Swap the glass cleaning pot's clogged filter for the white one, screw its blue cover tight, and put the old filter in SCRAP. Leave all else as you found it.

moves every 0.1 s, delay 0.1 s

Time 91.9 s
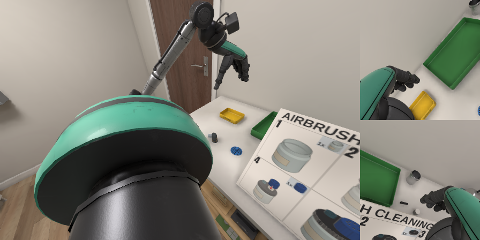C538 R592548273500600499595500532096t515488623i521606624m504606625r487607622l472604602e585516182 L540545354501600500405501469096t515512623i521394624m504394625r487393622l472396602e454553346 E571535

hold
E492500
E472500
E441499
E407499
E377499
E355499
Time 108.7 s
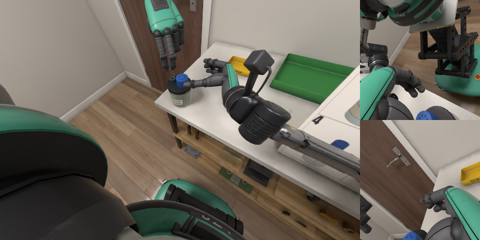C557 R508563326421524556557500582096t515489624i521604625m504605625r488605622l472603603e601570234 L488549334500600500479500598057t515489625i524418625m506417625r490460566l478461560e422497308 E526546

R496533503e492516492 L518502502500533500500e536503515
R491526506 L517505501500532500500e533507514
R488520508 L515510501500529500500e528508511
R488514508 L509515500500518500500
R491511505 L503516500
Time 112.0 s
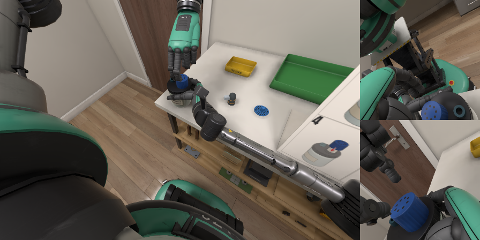C557 R491583337421525556558499582096t515489623i521605624m504599625r488600622l472601604e583581241 L496561335500600499530501595057t515489625i524418625m506417625r490460566l478461560e438503316 E526546

Rm500495500r500495500l500503499 L501514500
Rt500499500i500501500m500495500r500495500 L500513499
Rm500495500r500495500l500502499 L500512499
Rm500499500r500495500 L499510500
Rt500519504i499491502m500496500r499500500l500499501 L499508500
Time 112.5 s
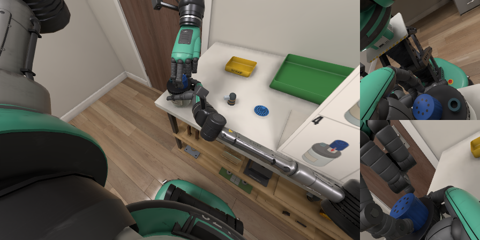C557 R491583337421525556557499582096t515487623i521604625m504593625r488592622l472604603e583581241 L497568335499600499530501596057t515489625i524418625m506417625r490460566l478461560e439506317 E526546

Rt501538504i499481504m500491499r500501500
Rt502551501i499474504m500486499r500500501
Rm500486499r500498500
Ri500475503r500494500
Ri500474503m500485498 Lt500497500i500503500m500503500
Rr501500500 Lt500495500i500505500m500505500
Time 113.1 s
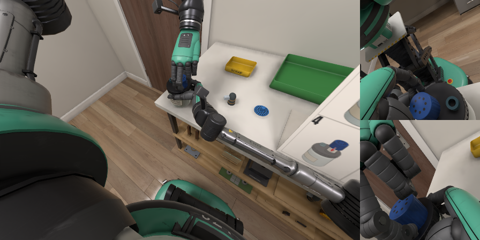C557 R491583337421525556557499582085t515495625i521600626m504591625r487591622l472602604e583581241 L497569335500600500530501596056t515489625i524418625m506418625r490460566l478461560e439506317 E526546

Ri499475503m500486498r500503500 Li500505500m500505500
R499500500499500500500 Lt500496500i500505500m500505500
Ri499476503r500496500 Lt500496500i500505500m500505500
Lt500496500i500505500m500505500
L500500500t500496500i500499500m500505500
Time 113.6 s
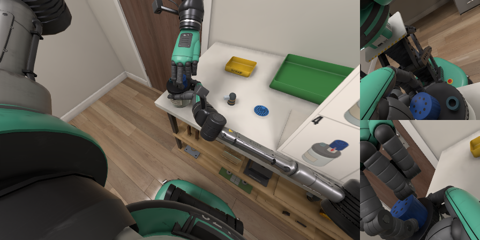C557 R491583338421525556558500582085t515495625i521600626m504591625r488591622l472602604e583581242 L497569335499600499530501596041t515482625i524425626m506426625r490460566l478461560e439506317 E526546

Ri499475503r500501500 Lt500495500i500499500m500501500
Lt500495500
Lt499495500
Rt501544499i500476503r500497500 Lt500494499i499504500m500504499
Lt501479494i499512498m500512496r500499498l501499498
Lt503466487i498519496m499519493r500500497
Rr500501500 Lt504461483i498522494m499522492r500500497l501499497
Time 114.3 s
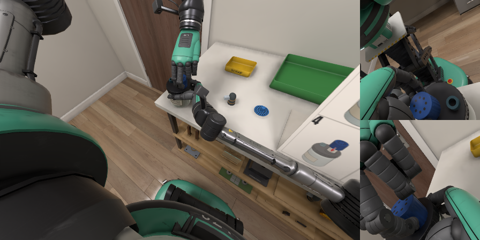C557 R491583338421525556558500582085t515496625i521600626m504591625r488591622l472602604e583581242 L497569335500600500530501596034t515475624i524425626m506427625r490460565l479461559e439506317 E526546

L500499500500498500500t505460482i497524494m499522492r500500497
L500499500500488500500t505459481i497524493m500522491r500500497l500500498
Rt502544500i499476503r500497500 L499499500500476500500m500522491r500500497l500500498
L499500500501460499500t507457480i497525493m500523491r500500497l500500498
Rr500499500 L499500501501448499500t509457479i497524493r500500497l500499498
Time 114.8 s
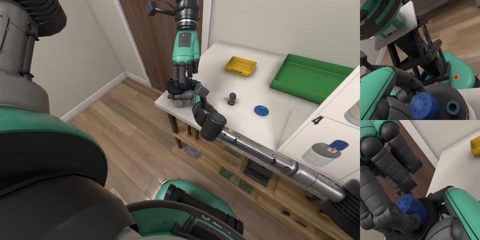C557 R491583337421525555557500582085t515495625i521600626m504591625r488592622l472602604e583581242 L497569335499600500499500600032t511474624i525427625m507428625r490460560l479460555e433507316 E526546

Rr500502500 L499499501501441500500t511457479i496523493l500499498
L498500500500440500500m498524490r500499498l500499498
Rt502544500r500498500 L498500500500440499500
Rr500495500 L498500499501440499500
Rr500497500 L498500499501442500500t508456479m499522491r499499499l500499499
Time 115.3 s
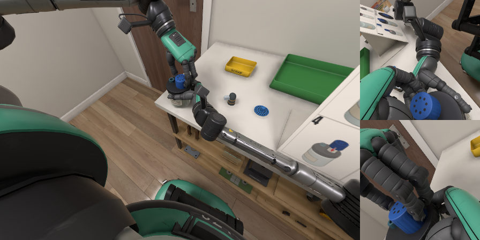C557 R491583337421525555557500582085t515495625i521600626m504591625r487591622l472602604e583581242 L496569336500600500413500548032t515475624i524427625m507429625r491459557l478459552e408508305 E526546

Rr500502500 L499500498500445500500e466499471
L500500498500450499500
Rr500500501 L500499497501455500500t508455478r500498499e487484478
Rr500496500 L500499497501457500500
Rm500487499r500494500 L501499498501459500500e511456482
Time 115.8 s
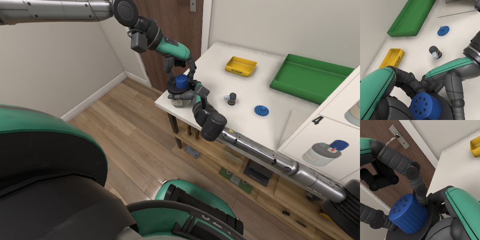C557 R491583337421525556557500582085t515495625i521600626m504591625r487592622l472602604e583581241 L495569335501600499404500471032t515476624i524427625m506429625r490457556l478458551e398506295 E526546

L501499498501462500500
Rm500486499r500503500 L500499498501463501500e526456490
L500500498500460501500e518481502
Rr501500500 L501500499500455501500e519494514
Ri499477503m500487498r500494500 L501499499501450501500e532489518
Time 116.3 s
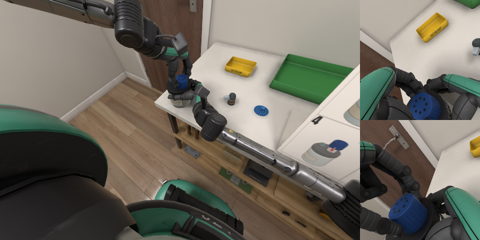C557 R491583337421525556558500582085t515495625i521600626m504591626r488593622l472602604e583581241 L495569335501600499453500412032t514476624i524427625m506429625r490457556l478458551e407488291 E526546

L502499499501446502500e542492526
Rr499500500 L503499499501443502500e544507536
Rr500503500 L503499500501441501500e544522542
L502499500501442501500e546521536
Rt501543500r500497500 L502499500501447501500
